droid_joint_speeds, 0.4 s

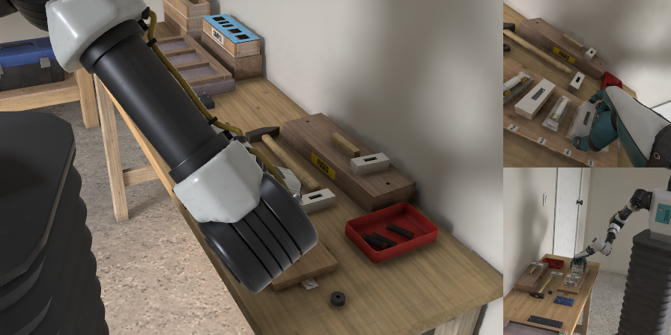R joints -40 36 115 -14 -69 103, 226 -454 858, 11 0 -99, 32 -95 4, 48, tips 14 5 124, 15 91 126, 6 45 63, -10 43 56, -22 42 51. Torso joints 462. Base. Camera -588 -323 1504, 83 -9 -55, -10 -99 1

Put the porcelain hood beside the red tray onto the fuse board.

[0.23, -0.05, -0.05, 0.25, -0.30, -0.39, 0.66, 0.001, -0.015, 0.002, -0.003, 0.011, -0.001, 0.000, 0.000, 0.000, 0.000, 0.000, 0.000, 0.000, 0.000, 0.000, 0.000, 0.000, 0.000, 0.000]
